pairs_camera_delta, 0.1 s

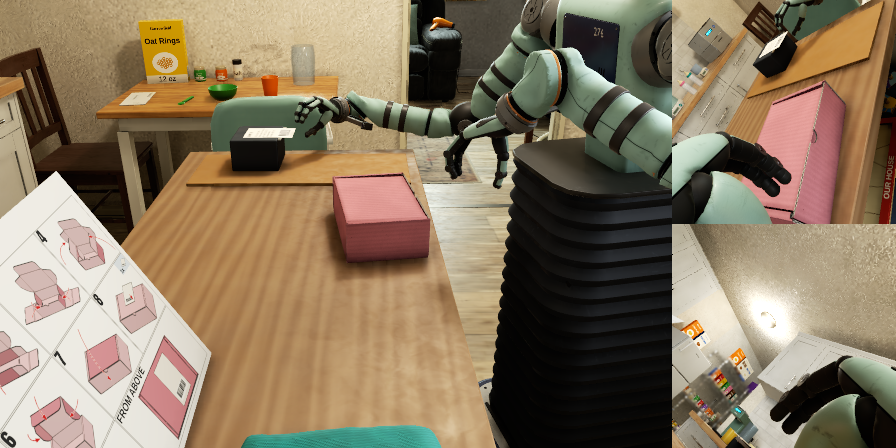R -73 -231 1453, -57 72 -39, -34 -64 -69, 30, tips 13 18 105, 17 61 105, 3 61 105. L 226 -77 988, -2 89 45, 80 29 -53, 58, tips 12 -4 104, 18 -74 105, 3 -74 105. Base. Camera 1363, -2 -90 -42

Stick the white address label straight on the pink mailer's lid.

R: position x=-19 y=+7 z=+5 rotation rx=-2.3 ry=-0.5 rz=+2.2 grip=+1 thumb thumb_x=+0 thumb_y=+0 thumb_z=-1 index index_x=+0 index_y=+1 index_z=-1 middle middle_x=+0 middle_y=+0 middle_z=+1 | L: position x=+0 y=+0 z=+0 grip=+1 thumb thumb_x=+0 thumb_y=+0 thumb_z=+0 index index_x=+0 index_y=+0 index_z=+0 middle middle_x=+0 middle_y=+0 middle_z=+0 | base forward=+0 left=+0 turn_left=+0.0
